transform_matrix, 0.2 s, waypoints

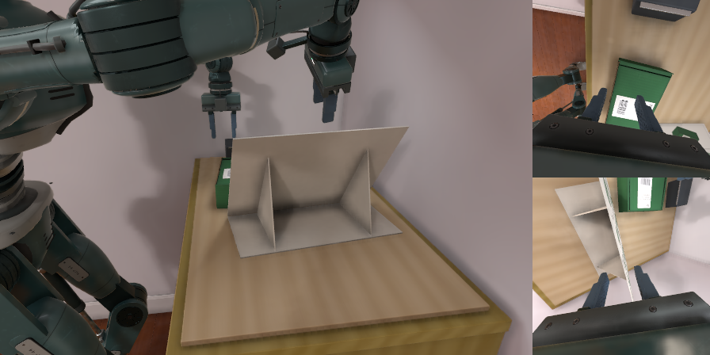R 600 -159 1111, 22 49 -84, 1 86 50, 45. L 463 244 960, 2 -1 -100, 98 -22 2, 50. Base. Camera 321 -760 1237, 24 89 -39, 96 -27 0
right matrix: -0.976 0.014 0.216 0.600 0.121 0.863 0.490 -0.159 -0.179 0.505 -0.844 1.111; gripper: 0.045
left matrix: 0.217 0.976 0.019 0.463 0.976 -0.217 -0.006 0.244 -0.002 0.019 -1.000 0.960; gripper: 0.050
base: 0.000 0.000 0.000

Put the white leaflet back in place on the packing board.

right matrix: -0.977 0.015 0.212 0.581 0.120 0.863 0.490 -0.174 -0.176 0.505 -0.845 1.133
left matrix: 0.217 0.976 0.019 0.463 0.976 -0.217 -0.006 0.244 -0.002 0.020 -1.000 0.960
